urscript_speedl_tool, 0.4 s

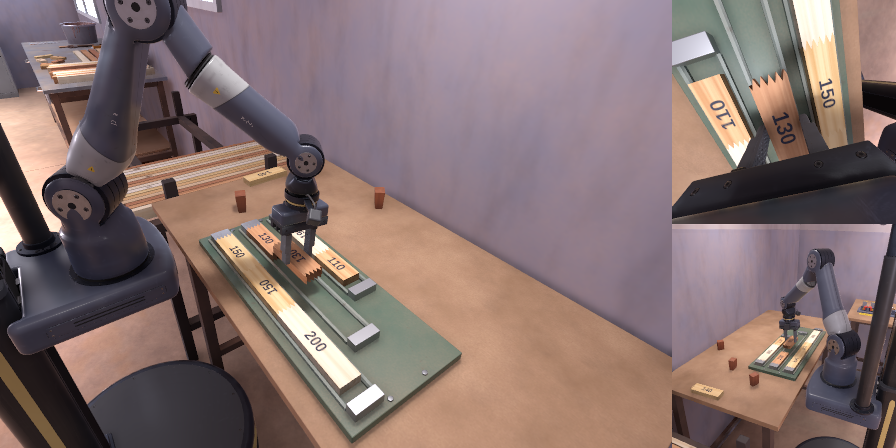R -72 511 664, -9 99 -7, -79 -12 -60, 45. Base. Camera 590, 1 54 84, 100 -2 0

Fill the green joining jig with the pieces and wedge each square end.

speedl(in_tool([-0.003, -0.003, 0.003, 0.00, 0.00, 0.00]), a=5)
rq_move(175)
set_base([0.000, 0.000, 0.000])
